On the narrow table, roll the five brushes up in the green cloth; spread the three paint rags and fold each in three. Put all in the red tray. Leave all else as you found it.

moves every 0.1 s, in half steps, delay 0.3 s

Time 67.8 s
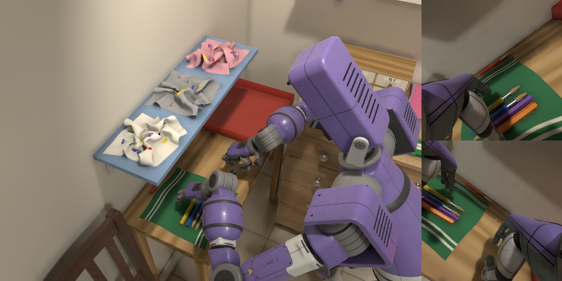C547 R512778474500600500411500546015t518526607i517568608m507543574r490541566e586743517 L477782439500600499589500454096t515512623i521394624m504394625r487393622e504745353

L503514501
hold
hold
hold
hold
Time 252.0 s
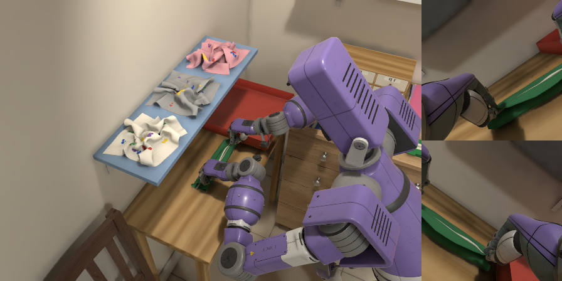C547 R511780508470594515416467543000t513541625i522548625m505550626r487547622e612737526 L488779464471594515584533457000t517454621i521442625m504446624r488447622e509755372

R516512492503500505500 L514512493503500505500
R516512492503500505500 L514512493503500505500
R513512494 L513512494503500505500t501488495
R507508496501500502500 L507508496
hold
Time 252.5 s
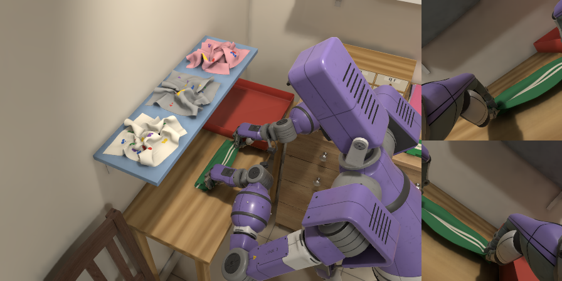C547 R515782506466592517418462542000t513541625i522548625m505550626r487547622e617738525 L492782462466592518582538458000t517453621i521442625m504446624r488447622e511758369

L500500500r500501500
hold
hold
hold
hold
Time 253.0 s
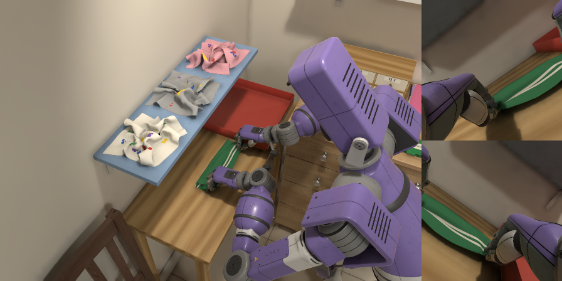C547 R516784505464591518419460542000t513541625i522548625m505550626r487547622e619739524 L493784461464591519581541458000t517453621i520442625m504445624r488448622e513760368

hold
hold
hold
R498506501499500494500 L498506501497500495500
R496510500495500489500 L498510501494500487500
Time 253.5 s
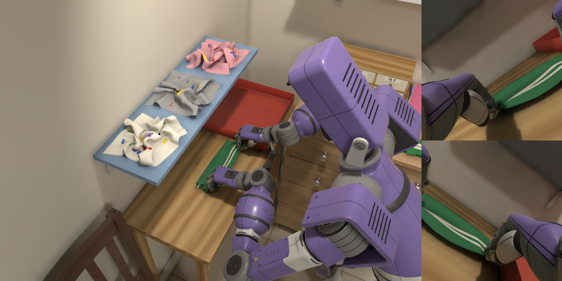C547 R516784505464592518419460542000t513541625i522548625m505550626r487547622e619739524 L493784461464591519581541458000t517453621i520442625m504445624r488448622e513760368

R494512501493500486500 L497510504493500486500e494490510
R494510501493498486500 L497510504493500486500
R496508502493498486500 L497508504493500486500
R495506503493500486500 L497506504493500486500
R494504501493500486500 L495504503493500486500
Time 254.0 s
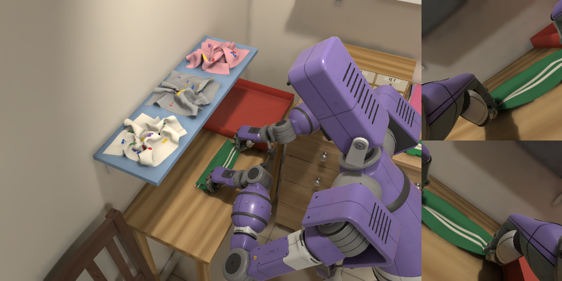C547 R516786505472595515416468543000t514541625i522548625m505550626r487547622e617739524 L493786461472595515584532457000t517453621i520442625m504445624r488448622e512759369

R494502501493500486500 L493504504493500486500
R496500502
hold
R500500500
hold
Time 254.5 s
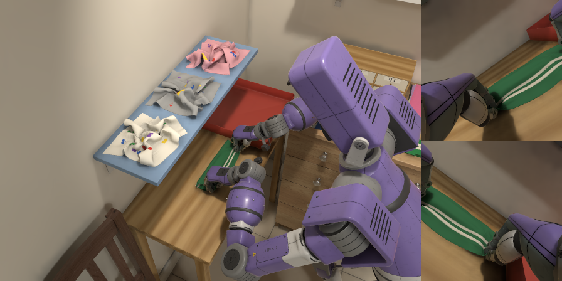C547 R515787505483598508412481545000t514542625i522548625m504550626r487547622e612738525 L493788462484598509587518455000t517453621i520442625m504445624r488448622e511757372

R500502500499500498500 L500500500499500498500m500504499
R502500499497500495500t503517493i498492496m500495497r500503500 L502500499497500495500t500494497i500510496m500502499r500498500
R504498498495500491500t502508497i499498499m500498498r500504500e491488505 L504498498496500493500t499505501i500503499m500497501r500494500
R504498498495500491500t502495500i499511502m500507500r500510500 L505498497495500491500t498514503i500497500m500492501r500492500
R505500497495500491500t502500500i500507502m500502500r500504500 L505498497495500489500i500498500m500494501r500493500
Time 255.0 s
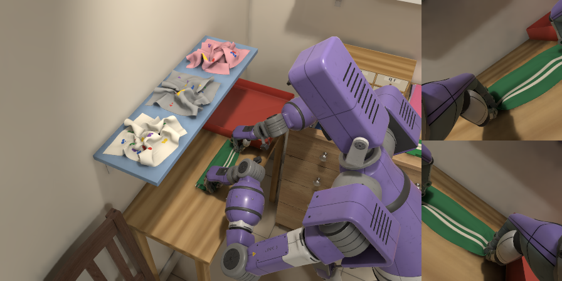C547 R515788505485599508412483545000t514542625i522548625m504550626r487547622e612738525 L493788462485599508588517455000t517453621i520442625m504446624r488448622e511757372

R505498497495500491500t503495500i500511500m500506500r500507500 L504498498495500491500t499514503i500493501m500493501r500492500
R504496498496500493500t502499500i500509500m500501500r500502500 L504498498496500493500t500505501i500497500m500498500r500496500
R504496498497500495500t501493500i500509498m500506500r500507500 L504496498497500495500t500505500i500495500m500495500r500495500
R504494498497500495500t500498500i500501499m500502500r500502500 L504494498497500495500t500501500i500499500m500499500r500499500
R502486499t500494500i500503500m500507500r500506500 L501486497t500504500i500496500m500496500r500496500
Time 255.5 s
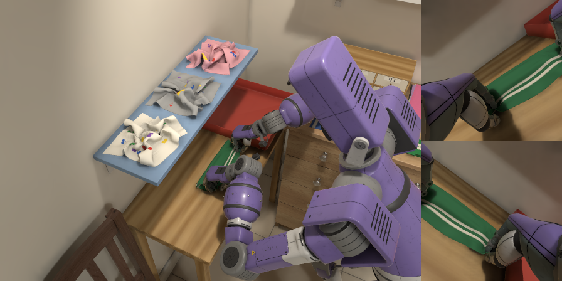C547 R516787504493600503411492545001t515539625i521555627m504555626r487555622e610736526 L494787461493600504589508455014t515467624i521439625m504438625r488438622e510756374

R500478500499500498500t500497500i500501501m500503500r500503500 L498478496t500502500i500498500m500498500r500498500
R500474500t500492500i500507500m500507500r500508500 L498474496t500504500i500496500m500496500r500496500e487486502
R500472500t500498500i500501500m500502500r500502500 L497472495t500502500i500498500m500498500r500498500
R497478504t500494500i500506500m500506500r500506500 L492478497t501505500i500495500m500495500r500495500
R492486506t500498500i500502500m500502500r500501500 L489486501t501502500i500498500m500498500r500498500
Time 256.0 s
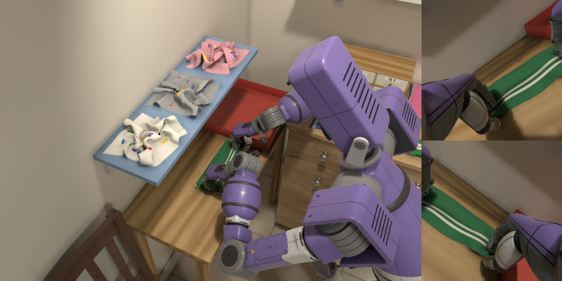C547 R517784504497600502411496545016t515532624i521562626m504562626r487562622e609734526 L495784460497600502589504454025t515473625i521433625m504433625r488433622e509755375

R487492506t500493500i500507500m500507500r500507500 L486490503t500506500i500494500m500494500r500494500
R486492507t500499500i500501500m500501500r500501500 L484492504t500502500i500498500m500498500r500498500
R487492509t500494500i500506500m500506500r500506500 L481494503t500507500i500494500m500494500r500494500
R485494510t500498500i500501500m500501500r500501500 L480494505t500502500i500498500m500499500r500498500
R483494511t500493500i500506500m500507500r500507500 L479494506t500507500i500494500m500494500r500494500
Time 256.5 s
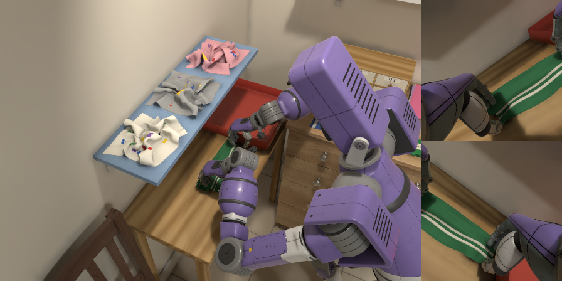C547 R515779505497600501411497545031t515524625i521570626m504570626r487571622e607732527 L492779460497600502589504454037t515479625i521427625m504427625r488426622e507752375

R485496510t500490500i500509500m500509500r500509500 L479494506t500506500i500494500m500494500r500494500
R490498507 L486496503i500495500
Rt500495500
hold
hold
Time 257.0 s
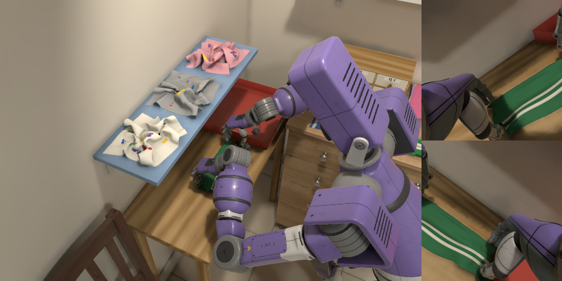C547 R511777508497600501411497545050t515515625i521579626m504579626r487580622e605732527 L487777462497600502589504454053t515487625i521419625m504419625r487419622e506750376

E498502
R500500500 E486519
E466545
E448569
E444574
E458556
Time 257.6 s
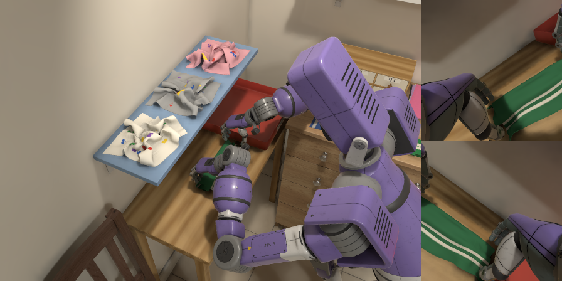C547 R511777508497600501411497545055t515512625i521581626m504582626r487582622e604732527 L486777462497600502589504454055t515488625i521418625m504418625r487418622e506750376

hold
hold
hold
hold
hold
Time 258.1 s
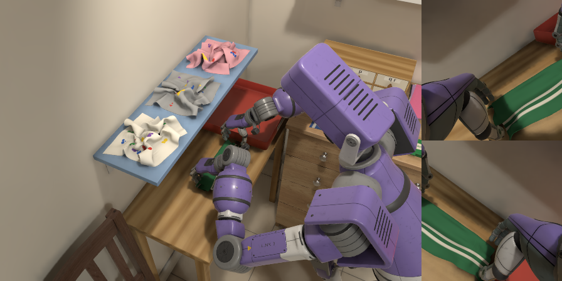C547 R511777508497600501411497545055t515512625i521581626m504582626r487582622e604732527 L486777462497600502589504454055t515488625i521418625m504418625r487418622e506750376

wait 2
R499500499
R499500496 L500500497 B500499500
R497500494 L497500494 B500498499
R496500493 L498500491 B501497498
R495500491 L496500490 B501496498
R493500490 L494502487500498500500 B501495498
R492500485500498500500 L495500486 B501494498
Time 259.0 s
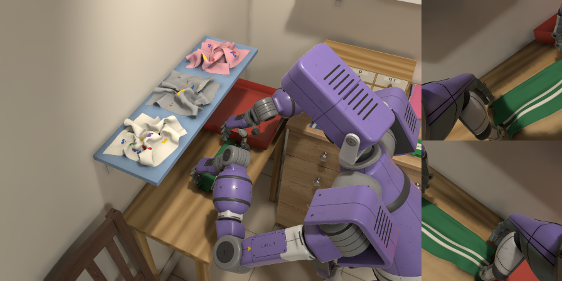C547 R511777508497600501411497545055t515512625i521581626m504582626r487582622e604733527 L487777461497600502589504454055t515488625i521418625m504418625r487418622e506750376

R492500483 L495498483 B501494497
R491500481500498500500e485500498 L492500480 B501493496
R491500478 L491500478500498500500 B501492496
R490500480500498500500 L491500478 B501492496
R488500475 L491500476499498499500 B502491496
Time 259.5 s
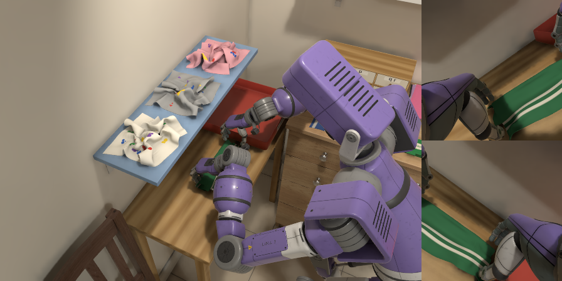C547 R511777508497600501411496546055t515512625i521581626m504582626r487582622e603734529 L487777461497600502589504454055t515488625i521418625m504418625r487418622e506750376

R487500474 L491502473e495492474 B502490496
R487502474500498500500 L491500473500498500500 B502490496
R488500476 L490498471 B501490495
R488500473500498500500 L489500471500498500500 B501490495
R486500471500498500500 L489500471 B502489495
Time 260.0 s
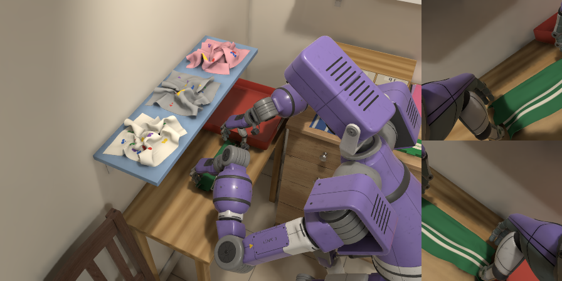C547 R511777508497600502411496546055t515512625i521581626m504582626r487582622e601735532 L486777461497600502589503454055t515488625i521418625m504418625r487418622e506750376

R486500474500498500500 L489502472500498500500 B502489495
R486500474500498500500 L490502473500498500500 B502490495
R488500473500498500500 L492500472500498500500 B502490495
R487500473500498500500 L489498472500498500500 B502490495
R487500476500498500500 L490500473 B501491496
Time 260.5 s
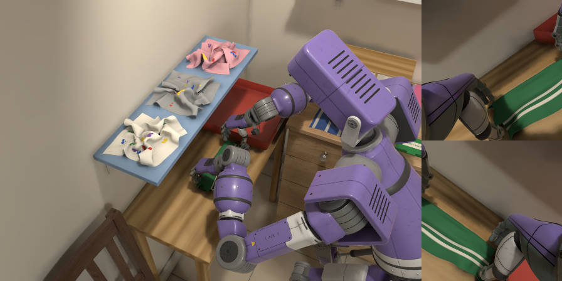C547 R511777508497600502411497546055t515512625i521581626m504582626r487582622e599738535 L486777462497600502589504454055t515488625i521418625m504418625r487418622e508749375

R487500476e479498493 L491500475500498500500 B501491496
R489498477500498500500 L491500475 B501491496
R490500479 L491500477500498500500 B502492496
R491502480500498500500 L493500482 B502492496
R491500480 L493500482499498499500 B501493497
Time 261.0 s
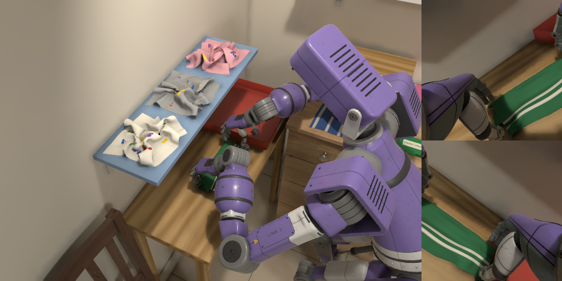C547 R511777508497600502411497546055t515512625i521581626m504582626r487582622e597739537 L486777461497600502589504454055t515488625i521418625m504418625r487417622e509748375

R493500485 L494500483 B501494497
R494500486 L495500485 B501495497
R494500489500498500500 L494502486 B501495498
R494500492 L496500490500498500500e497492489 B500496499
R496500493 L498498493 B500497499
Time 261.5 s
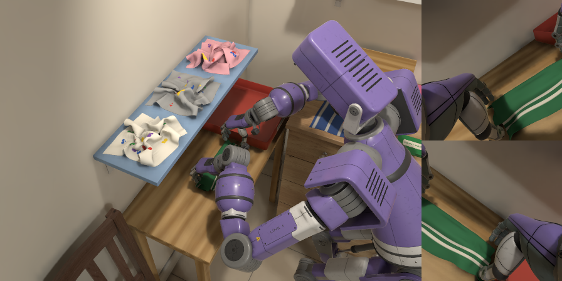C547 R511777508497600502411497546055t515512625i521581626m504582626r487582622e596740539 L487777462497600502589503454055t515488625i521418625m504418625r487417622e511747375

hold
L499500499
R499500499 L499502499
hold
hold
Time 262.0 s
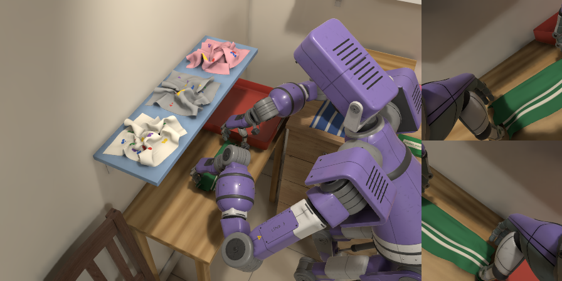C547 R511777508497600502411497545055t515512625i521581626m504582626r487582622e596741540 L487777461497600502589503455055t515488625i521418625m504418625r487417622e511745375

hold
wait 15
E509488
E529464
E549438
E557428
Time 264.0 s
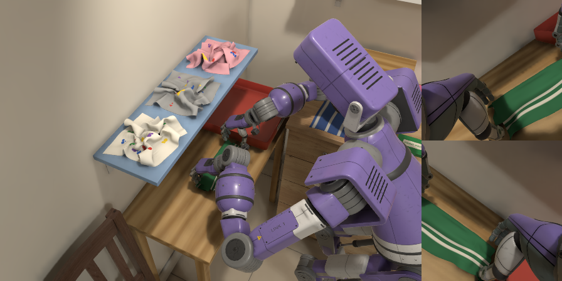C547 R511777508497600502411497545055t515512625i521581626m504582626r487582622e595741540 L486777461497600502589503455055t515488625i521418625m504418625r487417622e511745375

E547440
hold
hold
hold
hold
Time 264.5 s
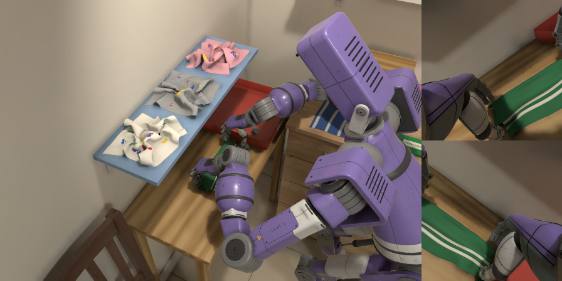C547 R511777508497600502411497545055t515512625i521581626m504582626r487582622e595741540 L486777461497600502589503455055t515488625i521418625m504418625r487417622e511745375

hold
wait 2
R494504506499500498500t500497500i500503500m500503500r500503500 L491504505499500498500t500503500i500497500m500497500r500497500
R488506512498500497500t500498500i500502500m500502500 L485506509498500497500t500502500i500498500m500498500r500498500
R485510514498500497500t500495500i500505500m500505500r500505500 L483510510498500497500t500505500i500495500m500495500r500495500
R487512510498500497500 L485512509498500497500
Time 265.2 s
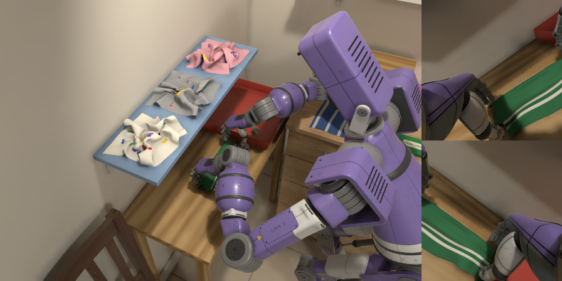C547 R511777508497600502411497545055t515512625i521581626m504582626r487582622e595741540 L486777461497600502589503455055t515488625i521418625m504418625r487417622e511745375

R491520508 L490518506
R493526504 L493526504
R497530502 L497530502
R498528501 L497528502
R498520501 L498520501
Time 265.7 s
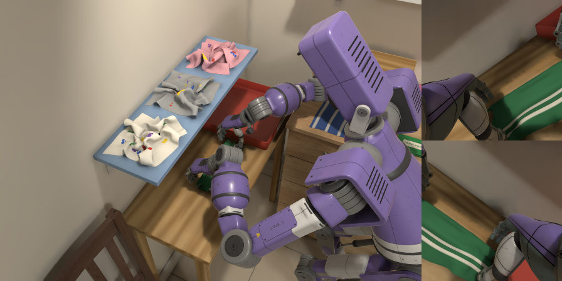C547 R508781511500600500411500546065t515507625i521587626m504587626r487587622e594741539 L482781464500600500589500454066t515493625i521413625m504413625r487412622e511746378

R498512501 L500514500
R500510500 L500510500
R500508500 L500508500
hold
hold
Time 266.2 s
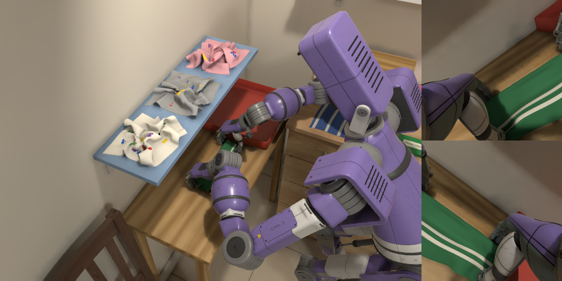C547 R507787511500600500411500545066t515506625i521587626m504587626r487587622e595744538 L482787464500600500589500455066t515493625i521413625m504413625r487412622e512748378

Rt500503500i500498500m500498500r500498500 Lt500498500i500503500m500503500r500502500
Ri500499500m500499500r500495500 Lt500496500m500501500r500506500
Rt500509500i500496500m500497500r500495500 Lt500498500i500502500m500502500r500502500
Rt500501500i500499500m500499500r500498500 Lt500495500i500502500m500502500r500505500
Rt500506500i500496500m500497500r500496500 Lt501490500i500506500m500504500r500504500
Rt500499500i500498500r500500499 Lt500501500i500501500m500501500r500502500
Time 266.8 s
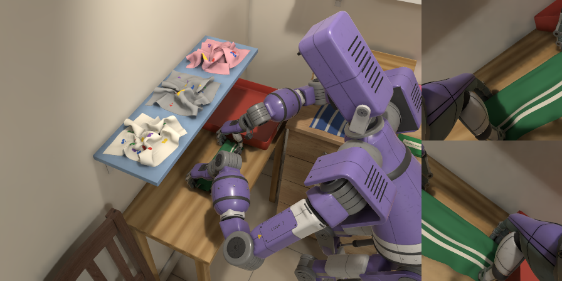C547 R507788511500600500411500545063t515508625i521586626m504586626r487585622e595744538 L482788464500600500589500455062t515492625i521415625m504414625r487414622e512749378

R499500498t500504500i500498500r500497500 Lt500495500i500504500m500503500r500505500
Rt500498500m500499500r500501500 Lt500503500i500499500m500501500r500499500
hold
Rt500501500i500497500m500497500r500499500 Lt500500499i500501500m500503500r500499500
Rt500505499m500498499r500495500 Lt500494500i500504500m500502500r500505500
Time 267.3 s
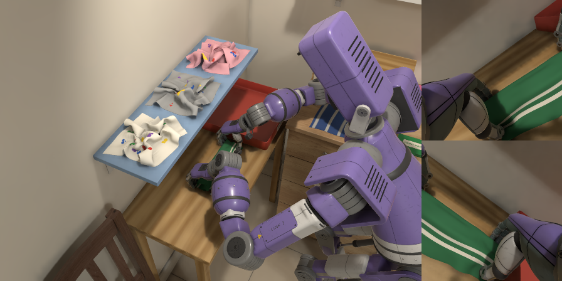C547 R507788511500600500411500545054t515514625i521582626m504583626r487581622e595744538 L482788464500600500589500455052t515486625i521419625m504418625r487421622e512749378

Rt501512498i500494499m500497499 Lt501487498i500508499m500503499
Rt501518497i500491499m500495499r500495500 Lt501482497i500510499m500505499r500505500
Ri500491499m500494499r500496500 Lt501485497i500509499m500506499r500504500
Rt500510498i500493499m500494499r500495500 L501500502t500492499i500506500m500506500r500505500
Rt500505500i500495500m500494500r500494500 Li500504500m500505500r500506500
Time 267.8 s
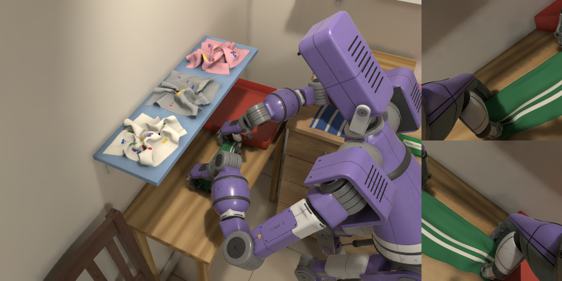C547 R507788511500600500411500546042t516521623i521577625m504579625r487577622e595744538 L482788464500600500589500455041t516478624i521425625m504421625r487423622e512749378

Rt500500501i500498500 Lt500501501i500502500r500506500
Rt500501501i500498500m500497500r500496500 Li500502500m500503500r500505500
Rt500502500i500497500m500497500r500496500 Lt500502501i500501500
Rt500503500i500496500m500497500r500496500 Lt500500501i500502500r500502500
R501502497t500507498i500494499m500496500r500497500 Lt500493499i500505499m500503500r500502500
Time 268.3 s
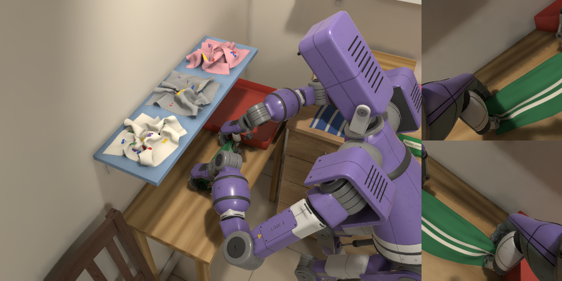C547 R507788511500600500411500546021t516533622i521568624m504571624r487569622e595744538 L482788464500600500589500455022t516468622i521433625m504429624r487431622e512749378

Rt500508498i500494499m500496500r500497500 Lt501488497i500507499m500504500r500502500
Rt500508498i500495499m500495500r500497500 L501500502t501489496i500507498m500505499r500503500
Rt500506498i500496499m500496499r500497500 Lt501492497i500506498m500504499r500503500
Rt500505498i499495499m500496499r500497500 Lt500495499i500504499m500503499r500503500
Rt501505499r500497500 Lm500502500
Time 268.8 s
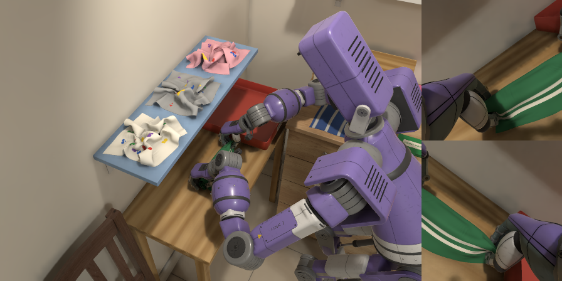C547 R507788510500600500411500546008t516540621i521561624m504565624r487564622e595744537 L482788464500600500589500455011t516462621i521439624m504434624r488436622e512749378

Rm500498500 Li500504499m500502500r500502500
Rt501506498i500494498m500498500r500498500 Lt500496499m500502500r500502500
R500500500m500497500r500498500 Lt500495499i499505499m500503500r500502500
R499500498t501507498i500493498
L501502502t500494498i500506499r500502500
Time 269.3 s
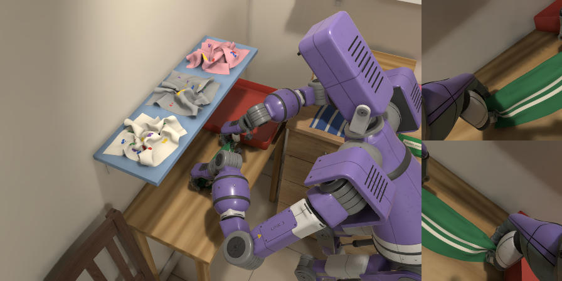C547 R507788510500600500411500545003t516542621i520560624m504561624r487559622e595744537 L482788464500600500589500455004t516458621i521441623m504438624r488440622e512749378

Rr500499500 Li500507499m500503500
Rt500508497i500492498m500498499 Lt500493497i500507498r500502500
Rr500499500 L500500500i500507498
Rm500497499 Lt500492498i500508498m500503499r500502500
Rr500499500
Ri499492497 Lt500491497
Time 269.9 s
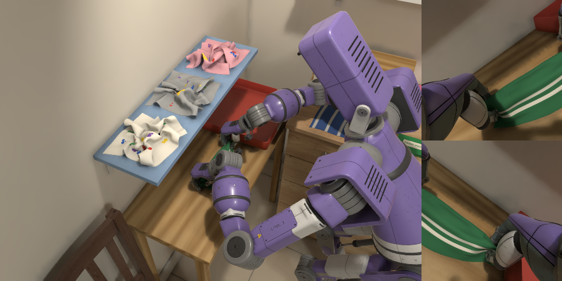C547 R507788510500600500411500546002t516542622i521560625m504559624r487557622e595744537 L482788465500600500589500455002t516458621i521442624m504441624r488443622e512749378

Lt500490497i499509497m500504499r500502500
hold
hold
Lt500490496i499510497m501504499r500501500
R500498500 L500498500t500489496
R500492500 L500494500
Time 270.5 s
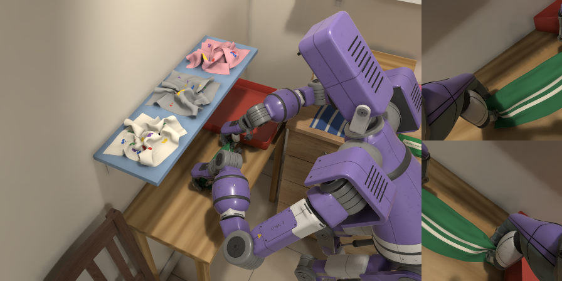C547 R507788510500600500411500546002t516542622i521560625m504558624r487556622e595744537 L482788465500600500589500455001t516457622i521442625m504442625r488446622e512749378

R498488501 L500490500i500511496m500504498r500501500
R498486501 L500486500
R500486500 L500486500
R500484500 L497484499
R502484499 L501482497501500502500
R507482496502500503500e502490508 L507480496502500503500
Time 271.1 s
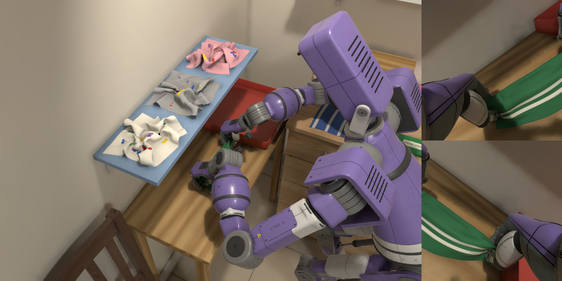C547 R507786510500600500411500545002t516542622i521560625m504558624r487556622e594744538 L482786465500600500589500454000t516458623i522442626m504443625r488447622e512749379

R511480495503500505500 L511480495503500505500
R515478493504500507500 L515478493504500507500
R515476493501500506500 L515478491504500507500e499490487
R516476492501500506500 L516478492501500506500
R518476491503500505500 L518476491501500506500
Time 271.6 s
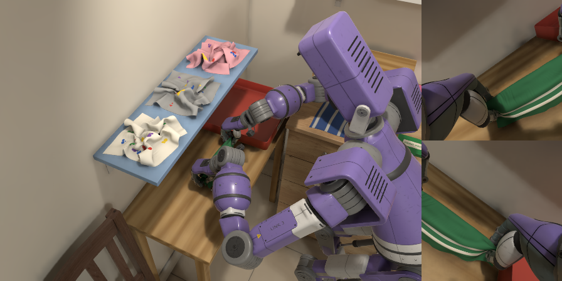C547 R508781510498600501411497545002t516542622i521560625m504558624r487556622e595742539 L484781464498600501589503454000t516458623i522442626m504443625r488447622e512748377

R520478490503500505500 L520476490503500505500
R514482492503500505500 L515482491502500503500
L507490496501500502500
hold
R500500500
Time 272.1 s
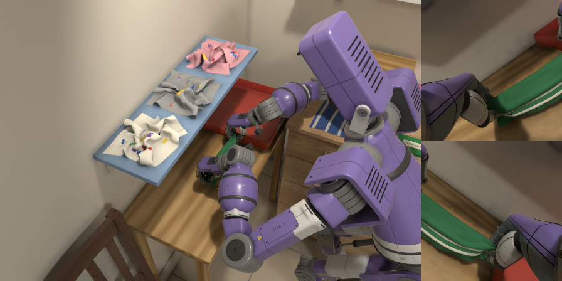C547 R512775507492600504411491545002t516542622i521560625m504558624r487556622e598741541 L488775462492600504589509455000t516458623i522442626m504443625r488447622e512746374

hold
hold
hold
R505492504503500505500 L507492503503500505500
R509482506505500511500 L511482507506500510500
